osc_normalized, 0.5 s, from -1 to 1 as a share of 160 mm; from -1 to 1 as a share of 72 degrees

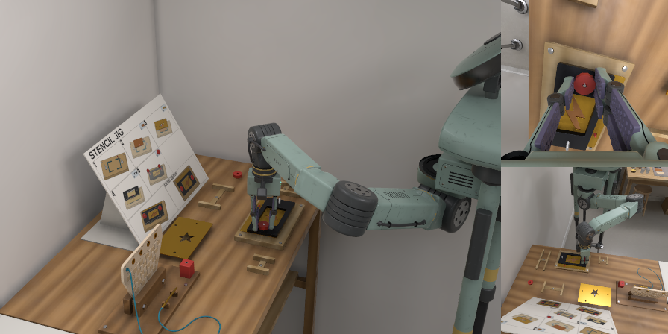R 648 133 54, 0 0 -100, 91 41 0, 28. Base. Camera -104 1495 1048, 44 -76 -47, -86 -51 1

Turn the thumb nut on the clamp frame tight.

[-0.006, 0.000, -0.001, 0.000, 0.000, -0.816, 0.99, 0.000, 0.000, 0.000]
